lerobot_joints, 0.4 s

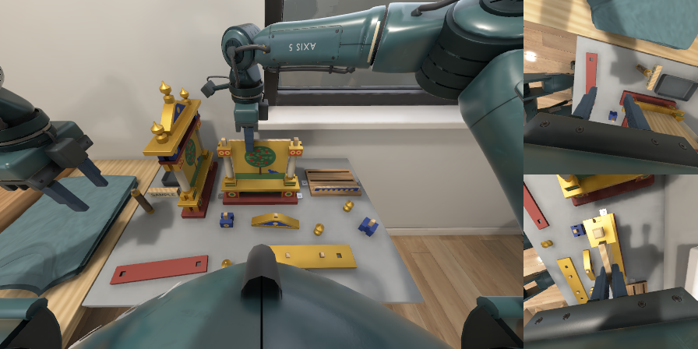R joints 113 4 -106 74 -64 83 -26, 482 31 221, 0 0 -100, 100 1 0, 7. L joints 112 81 -91 128 -74 104 -41, 317 328 230, 0 0 -100, 100 1 0, 48. Torso joints 303. Base. Head 0 46. Camera 110 0 492, 70 0 -72, 0 -100 0
{"right_j1.pos": 113.0, "right_j2.pos": 4.2, "right_j3.pos": -106.4, "right_j4.pos": 73.8, "right_j5.pos": -63.7, "right_j6.pos": 83.2, "right_j7.pos": -25.7, "right_grip.pos": 7, "left_j1.pos": 111.9, "left_j2.pos": 81.5, "left_j3.pos": -91.4, "left_j4.pos": 128.1, "left_j5.pos": -74.4, "left_j6.pos": 103.8, "left_j7.pos": -40.7, "left_grip.pos": 44, "t1.pos": 302.9, "forward.pos": 0.0, "left.pos": 0.0, "turn_left.pos": 0.0, "pan.pos": 0.0, "tilt.pos": 45.7}

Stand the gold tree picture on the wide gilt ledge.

{"right_j1.pos": 112.3, "right_j2.pos": 4.2, "right_j3.pos": -106.9, "right_j4.pos": 74.3, "right_j5.pos": -64.3, "right_j6.pos": 82.3, "right_j7.pos": -25.4, "right_grip.pos": 0, "left_j1.pos": 111.9, "left_j2.pos": 81.5, "left_j3.pos": -91.4, "left_j4.pos": 128.2, "left_j5.pos": -74.4, "left_j6.pos": 103.8, "left_j7.pos": -40.7, "left_grip.pos": 44, "t1.pos": 303.0, "forward.pos": -0.1, "left.pos": 0.0, "turn_left.pos": 0.0, "pan.pos": -0.1, "tilt.pos": 45.7}
